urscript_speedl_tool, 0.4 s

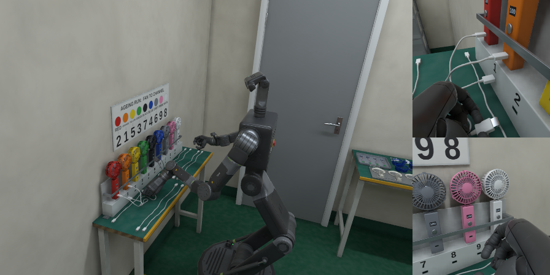R -21 862 1916, -74 67 -10, -42 -34 84, 10, tips 17 29 106, 17 65 108, 7 44 74, -10 40 66, -21 39 60. L -293 997 1506, -56 81 17, 34 4 94, 5, tips 18 -33 106, 18 -60 108, 6 -45 65, -10 -42 58, -22 -41 52. Base. Camera 1023, 3 38 92, 100 -7 0

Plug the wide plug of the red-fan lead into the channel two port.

speedl(in_tool([0.000, 0.001, 0.001, 0.00, 0.00, 0.00]), a=5) # right
rq_move(229) # right
set_thumb([0.000, 0.000, 0.000]) # right
set_index([0.000, 0.000, 0.000]) # right
set_middle([0.000, 0.000, 0.000]) # right
set_ring([0.000, 0.000, 0.000]) # right
set_little([0.000, 0.000, 0.000]) # right
speedl(in_tool([0.023, -0.018, 0.032, 0.06, 0.02, -0.11]), a=5) # left
rq_move(255) # left
set_thumb([0.000, 0.000, 0.000]) # left
set_index([0.000, 0.000, 0.000]) # left
set_middle([0.000, 0.002, 0.000]) # left
set_ring([0.000, 0.000, 0.000]) # left
set_little([0.000, 0.000, 0.000]) # left
set_base([0.000, 0.000, 0.000])
